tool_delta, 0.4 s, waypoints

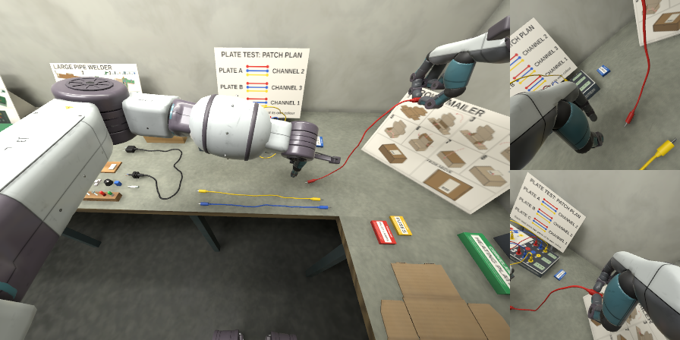R 422 230 413, 4 100 6, 3 -6 100, 0, tips 24 44 132, 28 68 135, 9 55 79. L 153 505 418, -2 100 -2, -24 -3 -97, 14, tips 21 -34 153, 23 -83 155, 8 -54 93. Base. Camera 1352, 0 78 63, 100 0 0

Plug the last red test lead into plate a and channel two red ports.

R500500495t502511496i502488492m500501499 L504501500500500500499t500500500i500500500m500500500 B500500500
